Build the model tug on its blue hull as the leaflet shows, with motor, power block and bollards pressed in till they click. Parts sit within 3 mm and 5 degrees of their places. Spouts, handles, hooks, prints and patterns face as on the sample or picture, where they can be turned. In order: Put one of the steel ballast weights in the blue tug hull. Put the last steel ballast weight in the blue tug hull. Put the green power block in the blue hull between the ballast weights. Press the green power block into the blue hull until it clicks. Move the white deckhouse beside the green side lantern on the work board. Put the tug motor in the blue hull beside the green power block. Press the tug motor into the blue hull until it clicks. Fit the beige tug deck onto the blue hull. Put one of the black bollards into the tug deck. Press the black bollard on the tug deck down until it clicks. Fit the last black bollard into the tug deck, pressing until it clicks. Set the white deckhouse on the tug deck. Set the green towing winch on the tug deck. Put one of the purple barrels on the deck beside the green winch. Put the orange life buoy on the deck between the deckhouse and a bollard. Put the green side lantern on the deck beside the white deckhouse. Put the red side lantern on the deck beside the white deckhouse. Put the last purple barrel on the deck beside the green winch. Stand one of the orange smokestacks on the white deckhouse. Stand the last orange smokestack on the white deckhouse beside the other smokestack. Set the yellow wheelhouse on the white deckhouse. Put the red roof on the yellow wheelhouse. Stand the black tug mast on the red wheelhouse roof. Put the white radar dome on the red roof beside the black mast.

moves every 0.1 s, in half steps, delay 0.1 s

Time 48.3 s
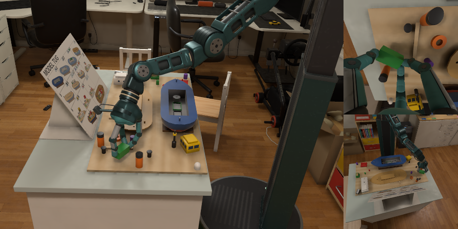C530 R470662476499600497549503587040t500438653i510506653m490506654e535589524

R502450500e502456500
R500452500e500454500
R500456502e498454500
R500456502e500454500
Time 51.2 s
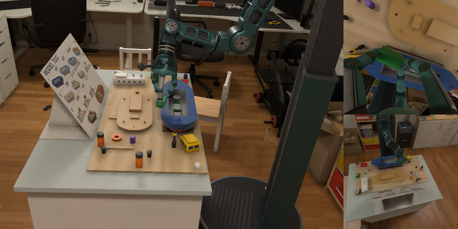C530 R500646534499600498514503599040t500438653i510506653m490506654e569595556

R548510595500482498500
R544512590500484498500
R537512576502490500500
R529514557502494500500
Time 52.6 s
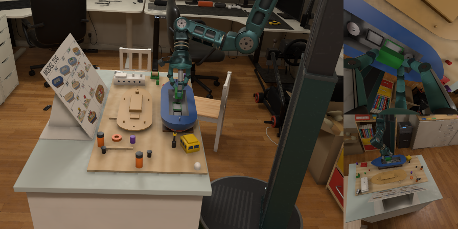C530 R515652563501600498498502600040t500438653i510506653m490506654e577598562

R496530498507500493500
R498532498505500494500
R500530498
R500522500
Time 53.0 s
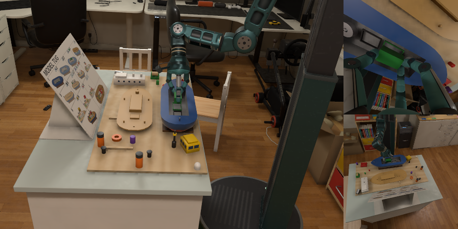C530 R514657562505600502498498600040t500438653i510506653m490506654e575597562

R500512500500500500500
R500504500
hold
R500500500
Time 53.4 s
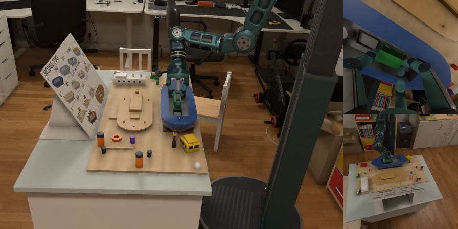C530 R514660562505600502498498600040t500438653i510506653m490506654e575597562

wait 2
R500500500
R500504500
R500506498498500502500
R502508498
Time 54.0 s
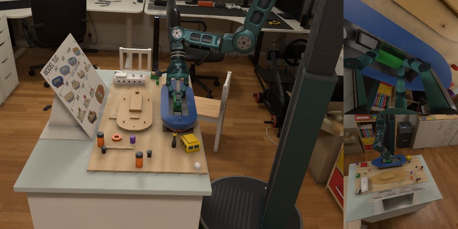C530 R514661562505600502498498600040t500438653i510506653m490506654e575597562

R502510500
R500510500
R498510500
R500506500
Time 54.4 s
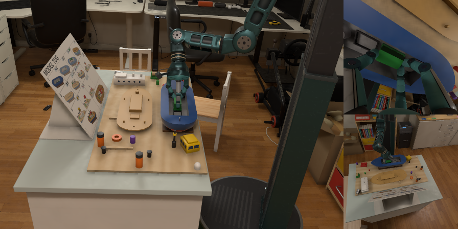C530 R514663562504600501498499600040t500438653i510506653m490506654e575597562

hold
hold
Rt500505500i500500499m500500499
Rt500492499i503502500m497502500
Rt500489498
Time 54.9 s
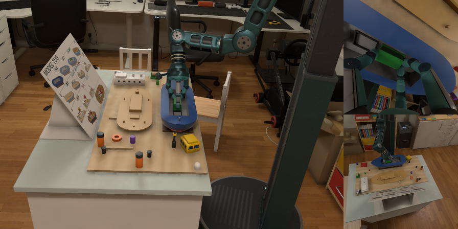C530 R514663562504600501498499600041t500437653i510506653m490506654e575597562

Rt500489498i504502500m497502500
Rt500495500i503502501m497502500
Rt500500501m498501499
Rt500503502i501501502m497502500
Ri499500501m497502500
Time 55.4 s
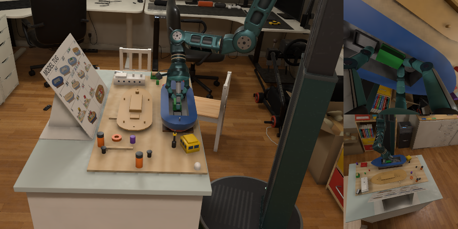C530 R514664562504600501498499600051t500427652i512507653m488507653e575597562

Ri498499501m497502500
Rt500501500i498499500
Ri498499499
Ri498499498m499501501
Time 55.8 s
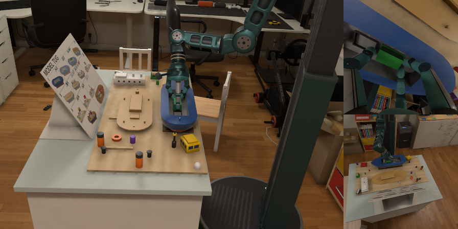C530 R514663562504600501498499600049t500429653i511506654m487508652e575597562

Ri500500499m501500501
Ri501501499m503498500
Ri502501500m503498500
Ri503501500m502499500
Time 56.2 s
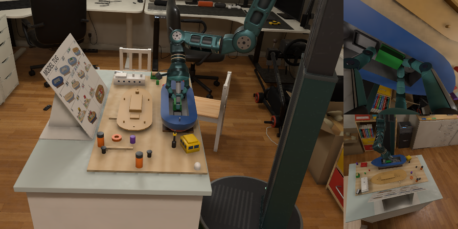C530 R514664562504600501498499600048t500430653i511506652m488507652e575597562

Rm499500500
R498492500i502501501
R498484500i501500502m498501500
R499478494i499499501
R499476484500500502500t500501500i499499500
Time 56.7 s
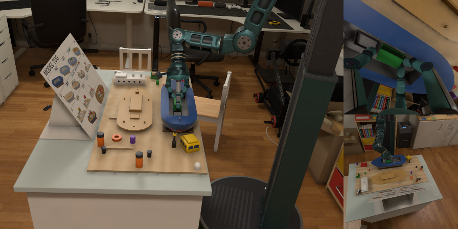C530 R514662562504600501498499600050t500430653i513508653m488507652e575597562

R501482470500500504500
R502492460497500506500i500500499
R502504456m501500500
R502514460496498504500i497499499
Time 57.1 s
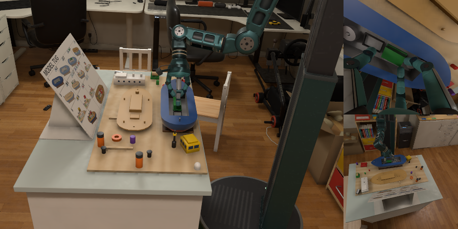C530 R514658559501600502499498600051t500430653i516509655m488507652e577598561

R499524466m499501502
R498530472m497501502
R498536472
R499530488
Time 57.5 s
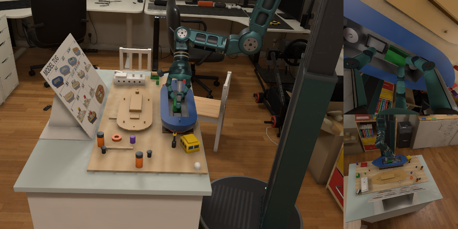C530 R514660554499600501499499600053t500430653i519511655m489507653e579598560

R504526496i496498498
Rm500500501
R504518496i498499500
R504508496i498499500
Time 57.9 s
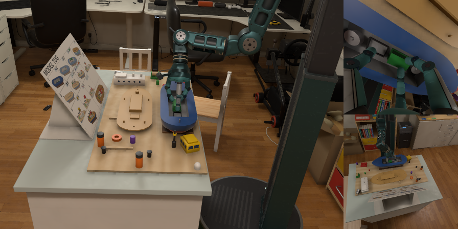C530 R514661553499600500498499600053t500430653i518510654m488507651e578598560

R504500496
R504494498
R504494498
hold
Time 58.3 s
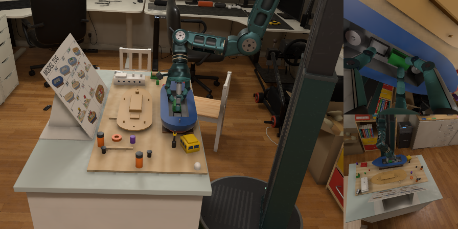C530 R514660553500600500498500600053t500430653i518510655m487507652e579598560

R502498500
hold
Rt500502500i498499499
R502490500
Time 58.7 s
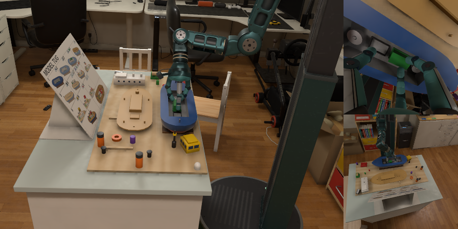C530 R514660553500600500498500600054t500430653i519511656m487507652e579598560

R502476502
R491462509500502500500
R478452522500506500500
R458442542500520500500
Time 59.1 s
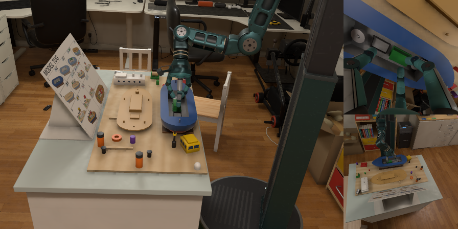C530 R514656554500600500498500600052t500432653i517510655m487507652e578598560

R440436565500536500500
R429434578500550500500
R426434584500558498500
R424434584500562498500
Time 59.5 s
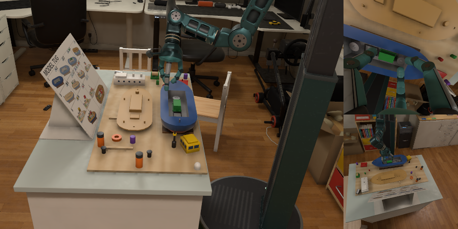C530 R503643565500600500521500598052t500432653i517510655m487507652e569595565

R424432584502564500500
R422432583502564502500
R424434584502564500500
R424434584500562500500
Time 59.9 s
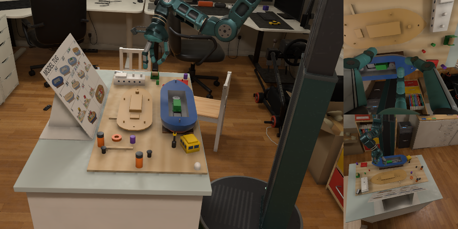C530 R487629582500600500561500579052t500432653i517510655m487507652e557589573

R424434584500562500500
R424432584502564502500
R424432584502564502500
R427434580502560502500
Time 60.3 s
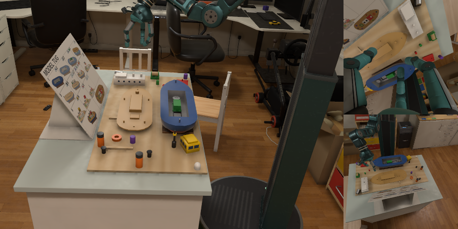C530 R471615600501600499590500544052t500432653i517510655m487507652e544578581

R429438576502554500500
R440448565502538500500
R451458552502522500500
R467472535502510500500
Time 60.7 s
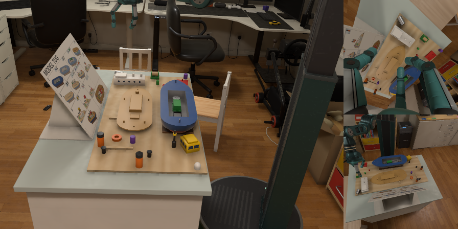C530 R457603615501600499600500508052t500432653i517510655m487507652e532562589

R480482522502504502500
R491492511
hold
hold
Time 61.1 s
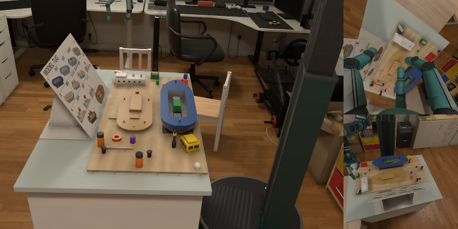C530 R452599621500600500600500503052t500432653i517510655m487507652e528553592

hold
hold
hold
R500504500
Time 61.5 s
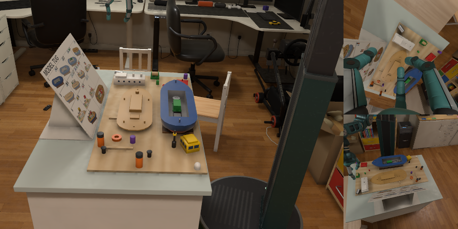C530 R452598621500600500600500504052t500432653i517510655m487507652e528553592

R500512500e500510500
R500522500e500522500
R500532500e500534500
R500540500e500540500
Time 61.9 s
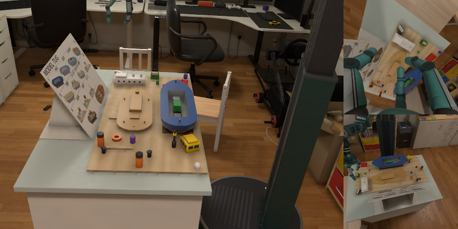C530 R452602621500600500600500504052t500432653i517510655m487507652e528555592

R500548500e500542500
R500548500e500542500
R500544500e500540500
R500540500e500540500
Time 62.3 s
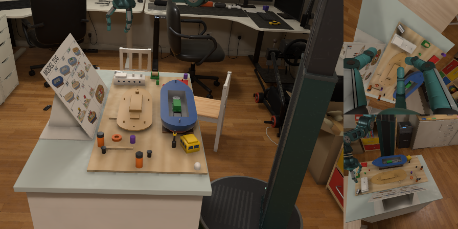C530 R452611621500600500600500504052t500432653i517510655m487507652e528563592

R500538500e500540500
R500540500e500542500
R500542500e500542500
R500542500e500542500
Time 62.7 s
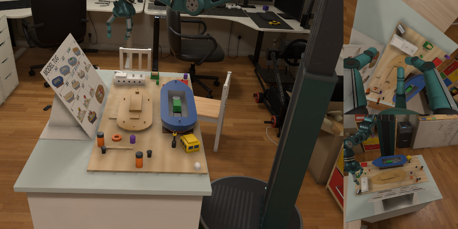C530 R452620621500600500600500504052t500432653i517510655m487507652e528572592

R500540500e500542500
R500542500e500542500
R500542500e500542500
R500540500e500542500
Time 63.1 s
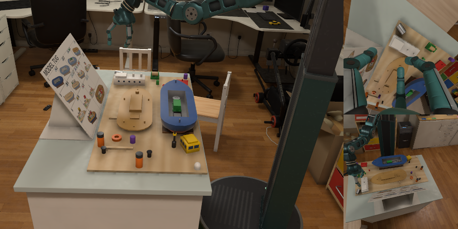C530 R452629621500600500600500504052t500432653i517510655m487507652e528581592

R500542500e500542500
R500542500e500542500
R500542500e500542500
R502542500e500544500
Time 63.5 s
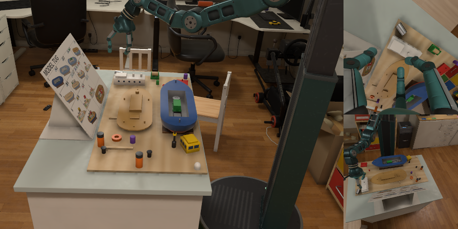C530 R452637621500600500600500504052t500432653i517510655m487507652e528589592

R500540500e500542500
R500542500e500542500
R500540500e498540500
R500540498e500540500
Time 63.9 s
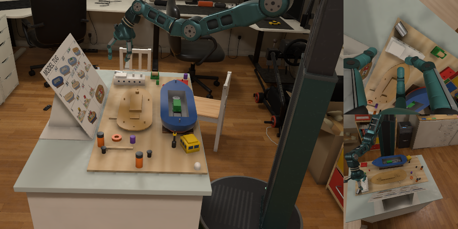C530 R452646621500600500600500504052t500432653i517510655m487507652e528598592

R500538500e500538500
R500538500e500538500
R500538500e500538500
R500534500e498538500
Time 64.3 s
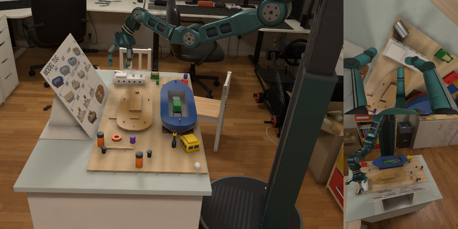C530 R452654621500600500600500504052t500432653i517510655m487507652e528606592

R500526500e498536502
R500514500e498524502
hold
hold
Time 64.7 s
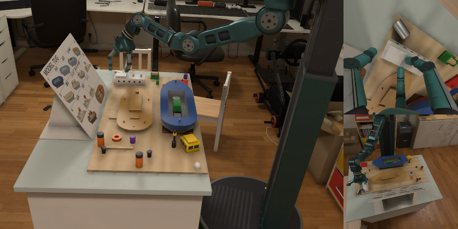C530 R452658621500600500600500504052t500432653i517510655m487507652e528613592

hold
hold
Rt500497499i505503498m493504500
Rt500491500i510506498m489507500
Rt500481495i511506498m488507500
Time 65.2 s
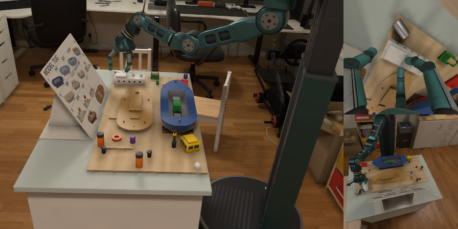C530 R452658621500600500600500504053t500432653i518510654m486508652e528613592

Rt500473490i514508500m486508501
Rt500474489i516509500m485509501
Rt500482492i515509500m484509500
Rt500488494m487508500
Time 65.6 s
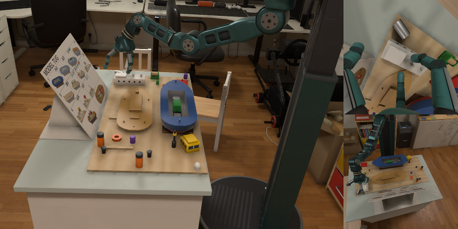C530 R452658621500600500600500504096t500404644i533519653m470517653e528613592

Rt500489493m492505499
Rt500490493
Rt500491494
Rt500492494
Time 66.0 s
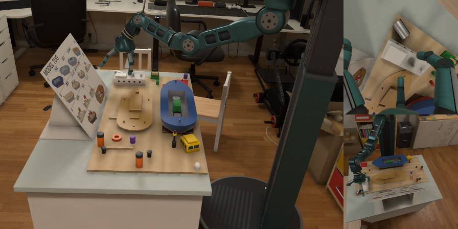C530 R452658621500600500600500504124t500388636i543525653m457525653e528613592

Rt500493494
Rt500495495
R500506500t500498498
R500512500
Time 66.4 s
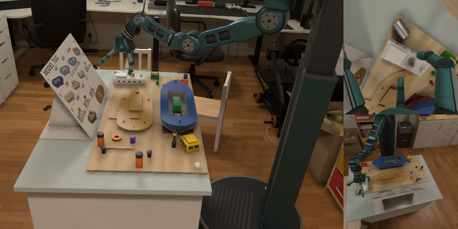C530 R452658621500600500600500504131t500379628i543525653m457525652e528613592

R502522500
R500530500
R502538500
R500538500500502500500
